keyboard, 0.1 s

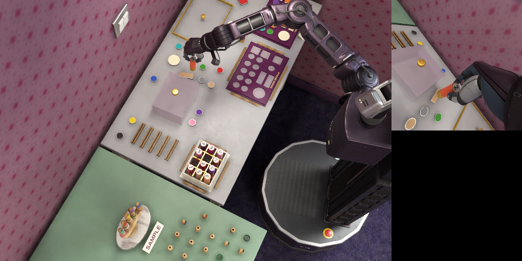R 14 1622 890, 0 100 1, -98 0 18, 11, tips 13 22 104, 13 54 106, 6 37 56, -8 35 50, -18 34 45. Base. Camera 1801, 1 94 35, 100 -2 0

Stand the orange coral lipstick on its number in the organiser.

> d1 r1 s24 q2 x11 thumb -1 -1 0 little 0 0 1
